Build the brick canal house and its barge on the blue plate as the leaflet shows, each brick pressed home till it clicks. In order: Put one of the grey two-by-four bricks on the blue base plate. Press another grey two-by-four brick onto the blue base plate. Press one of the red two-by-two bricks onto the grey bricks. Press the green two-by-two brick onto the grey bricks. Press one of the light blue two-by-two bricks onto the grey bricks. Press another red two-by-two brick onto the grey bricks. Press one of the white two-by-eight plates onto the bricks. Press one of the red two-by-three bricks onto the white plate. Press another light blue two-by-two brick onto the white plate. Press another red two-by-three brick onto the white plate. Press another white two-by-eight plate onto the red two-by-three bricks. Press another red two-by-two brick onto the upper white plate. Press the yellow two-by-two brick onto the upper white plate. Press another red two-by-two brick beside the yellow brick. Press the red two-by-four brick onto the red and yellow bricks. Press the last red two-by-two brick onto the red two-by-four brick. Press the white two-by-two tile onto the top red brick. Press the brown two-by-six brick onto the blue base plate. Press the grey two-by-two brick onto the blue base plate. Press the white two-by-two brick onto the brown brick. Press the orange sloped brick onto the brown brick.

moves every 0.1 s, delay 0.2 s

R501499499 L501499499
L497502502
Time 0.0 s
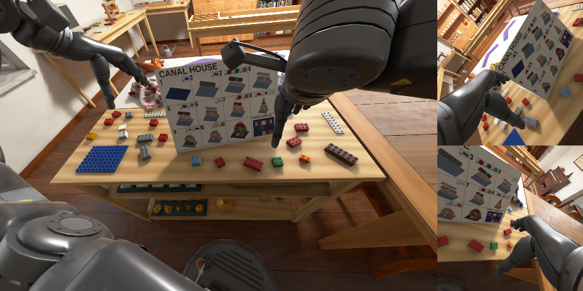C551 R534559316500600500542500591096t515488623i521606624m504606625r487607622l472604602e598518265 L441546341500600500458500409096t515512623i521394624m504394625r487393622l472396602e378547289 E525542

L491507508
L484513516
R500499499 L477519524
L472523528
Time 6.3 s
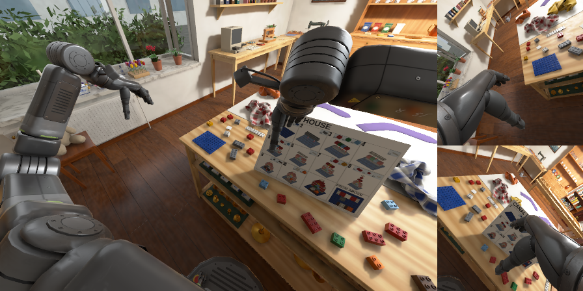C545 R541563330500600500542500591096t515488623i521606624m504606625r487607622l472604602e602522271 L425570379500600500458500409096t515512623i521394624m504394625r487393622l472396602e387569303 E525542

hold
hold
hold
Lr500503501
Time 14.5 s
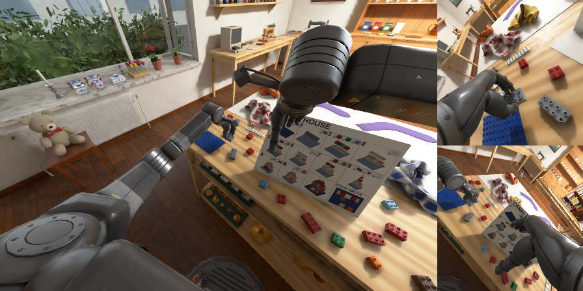C545 R541563330500600500542500591096t515488623i521606624m504606625r487607622l472604602e601522271 L509628403501600500438501422026t514475624i524436626m506434625r490459557l478459552e441595326 E525542

L458508494499503500500
L468514495
L482516496500502501500
L493513498
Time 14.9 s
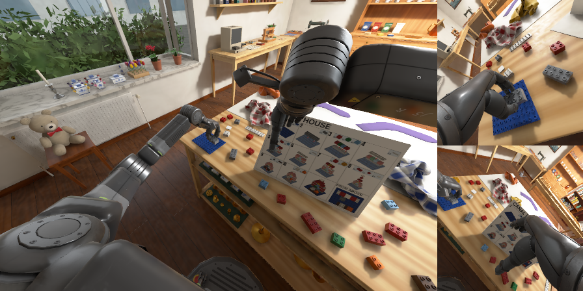C545 R541563330500600500542500591096t515488623i521606624m504606625r487607622l472604602e601522271 L490631400501600500434501425026t514475624i524436626m506434625r490458556l478458551e427596321 E525542

L500508499500500500500
L501505499
hold
hold
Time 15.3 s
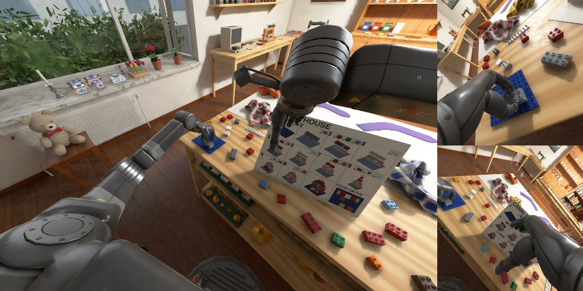C545 R541563330500600500542500591096t515488623i521606624m504606625r487607622l472604602e601522271 L486636400500600500434500425026t514475624i524436626m506434625r490458556l478458551e426598319 E525542

hold
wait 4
L500500498
L500501497
L499502497
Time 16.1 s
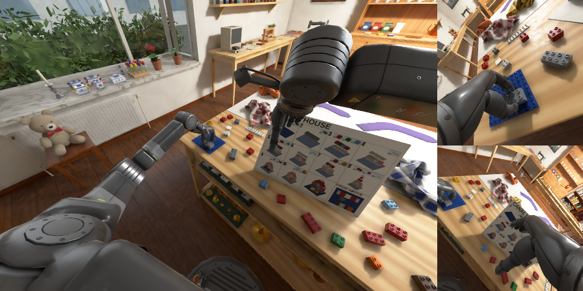C545 R541563330500600500542500591096t515488623i521606624m504606625r487607622l472604602e601522271 L486637400500600500434500425026t514475624i524436626m506434625r490458556l478458551e426598319 E525542

L500501498
L500502499
L500503499
L500507498
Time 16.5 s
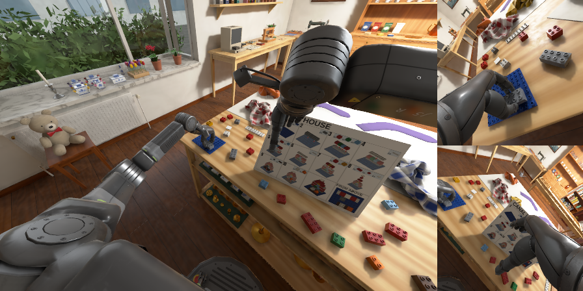C545 R541563330500600500542500591096t515488623i521606624m504606625r487607622l472604602e601522271 L486638400500600500434500425026t514475624i524436626m506434625r490458556l478458551e425598319 E525542

L500512498
L500515498
L500517498
L500516498
